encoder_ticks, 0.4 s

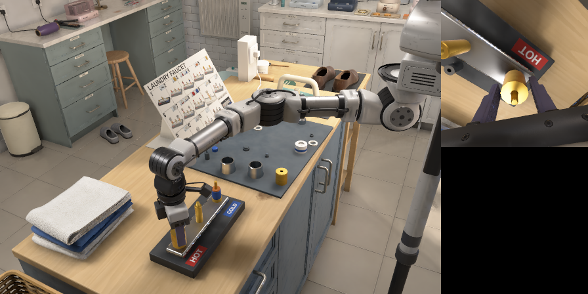R joints -25 93 -93 57 -86 90 -149, 632 535 89, 0 -1 -100, -79 62 0, 47. Torso joints 675. Base. Camera 106 1108 838, 46 -70 -54, -85 -52 -5
1762,3107,995,2701,1069,3074,350,47,675,0,0,2048

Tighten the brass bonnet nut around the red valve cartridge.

1764,3107,996,2703,1069,3072,347,7,675,0,0,2048
